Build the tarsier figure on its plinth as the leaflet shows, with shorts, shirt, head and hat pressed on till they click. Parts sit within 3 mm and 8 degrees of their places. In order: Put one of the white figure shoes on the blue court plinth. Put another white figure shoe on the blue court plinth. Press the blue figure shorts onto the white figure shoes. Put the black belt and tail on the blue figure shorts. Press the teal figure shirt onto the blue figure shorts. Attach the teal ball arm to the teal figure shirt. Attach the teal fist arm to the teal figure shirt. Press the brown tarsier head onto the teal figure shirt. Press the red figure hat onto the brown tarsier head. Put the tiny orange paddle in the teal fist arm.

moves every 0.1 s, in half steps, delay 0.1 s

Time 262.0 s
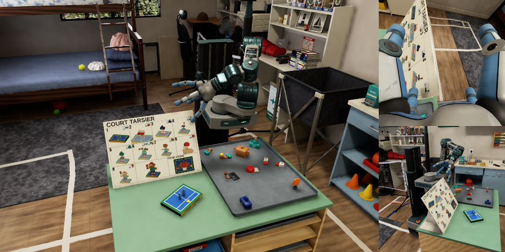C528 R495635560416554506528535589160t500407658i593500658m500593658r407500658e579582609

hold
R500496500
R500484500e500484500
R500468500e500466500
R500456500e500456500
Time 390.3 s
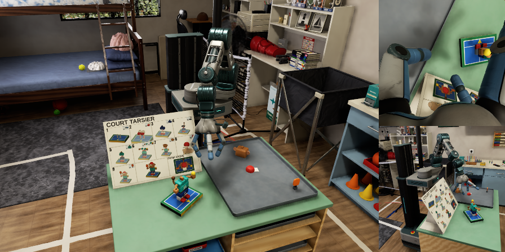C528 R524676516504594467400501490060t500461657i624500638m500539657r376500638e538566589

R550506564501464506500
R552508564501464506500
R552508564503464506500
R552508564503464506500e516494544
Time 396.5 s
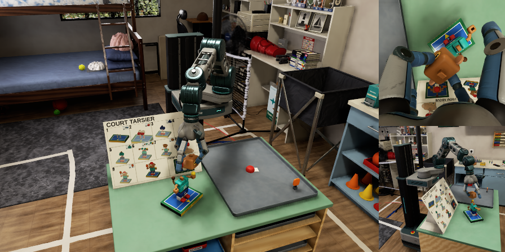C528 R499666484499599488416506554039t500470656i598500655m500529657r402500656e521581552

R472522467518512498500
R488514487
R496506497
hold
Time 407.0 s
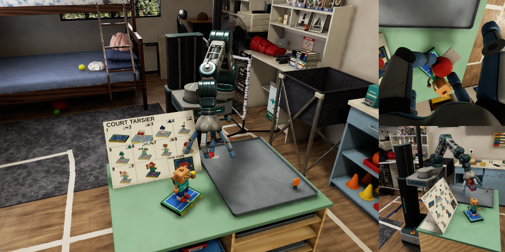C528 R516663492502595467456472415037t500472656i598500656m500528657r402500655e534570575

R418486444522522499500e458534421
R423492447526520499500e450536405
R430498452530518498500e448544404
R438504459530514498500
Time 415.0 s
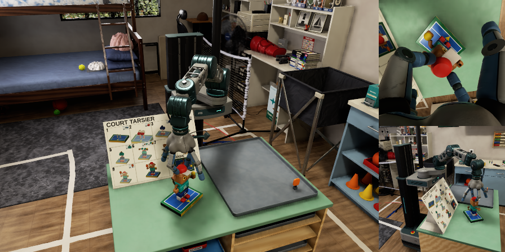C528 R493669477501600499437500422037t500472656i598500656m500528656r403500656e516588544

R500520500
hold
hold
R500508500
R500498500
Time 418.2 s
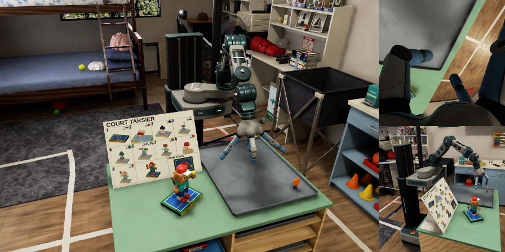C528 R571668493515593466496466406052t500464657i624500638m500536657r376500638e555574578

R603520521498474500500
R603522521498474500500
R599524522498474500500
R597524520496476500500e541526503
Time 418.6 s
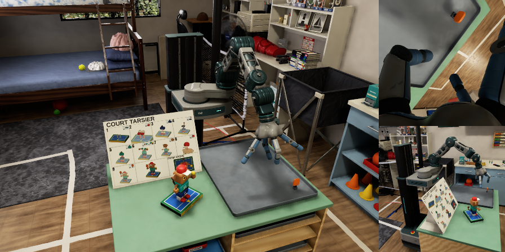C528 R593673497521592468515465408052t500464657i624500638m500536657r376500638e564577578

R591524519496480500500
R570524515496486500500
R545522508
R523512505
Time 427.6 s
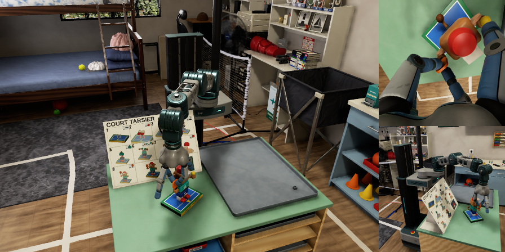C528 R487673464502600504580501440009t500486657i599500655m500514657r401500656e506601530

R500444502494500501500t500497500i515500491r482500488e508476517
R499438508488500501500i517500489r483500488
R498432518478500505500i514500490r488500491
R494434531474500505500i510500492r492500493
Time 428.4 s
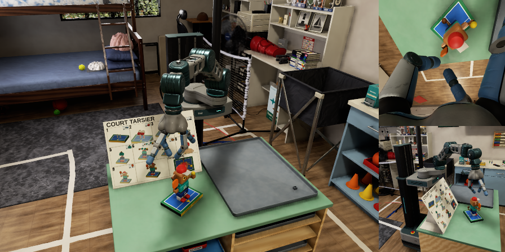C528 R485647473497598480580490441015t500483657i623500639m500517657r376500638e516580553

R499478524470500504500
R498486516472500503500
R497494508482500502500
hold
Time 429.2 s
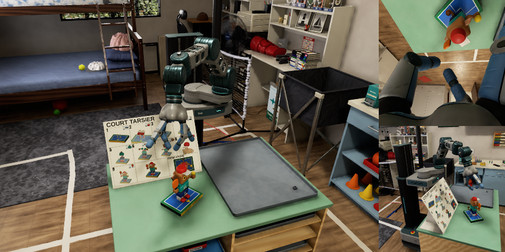C528 R485644477495592461580481444015t500483657i624500638m500517657r376500638e520574565

hold
hold
hold
hold
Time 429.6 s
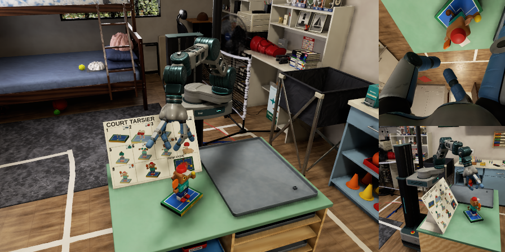C528 R485644477495592461580481444015t500483657i624500638m500517657r376500638e520574565

hold
hold
hold
hold
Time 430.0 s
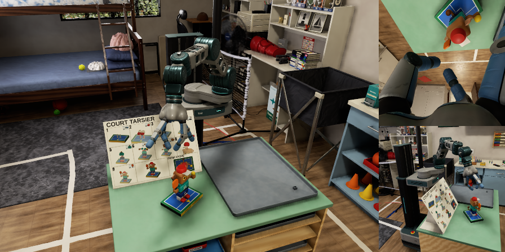C528 R485644477495592461580481444015t500483657i624500638m500517657r376500638e520574565

done
